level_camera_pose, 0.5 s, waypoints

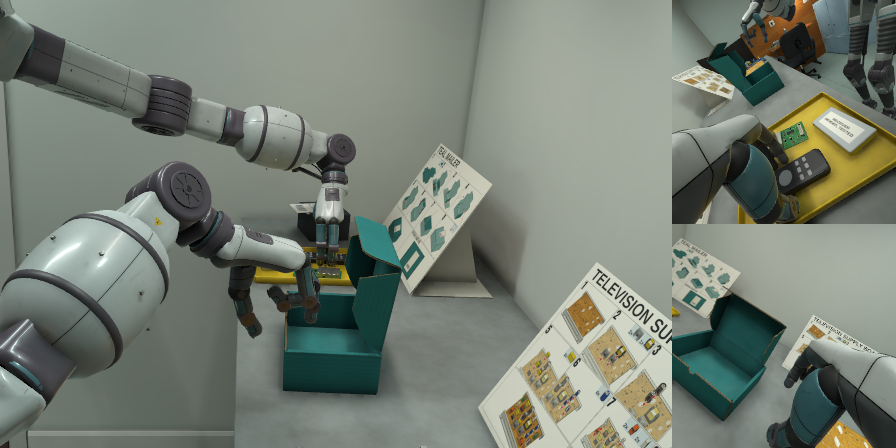R -40 448 912, 20 97 14, 95 -23 23, 39, tips 22 17 153, 21 99 155, 9 54 93. L 18 595 1580, 0 100 0, -10 0 100, 51, tips 21 -22 153, 30 -93 154, 5 -94 154. Base. Camera 1439, 3 31 95, 100 -8 0
R490612478520597514595477523039t500500500i500500500m500500500 L505649645500600500490500600051t500500500i500500500m500500500 B500500500

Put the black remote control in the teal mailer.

R490612478520597514595478523039t499500500 L505649645500600500490500600026t500494499i500508500m500508500
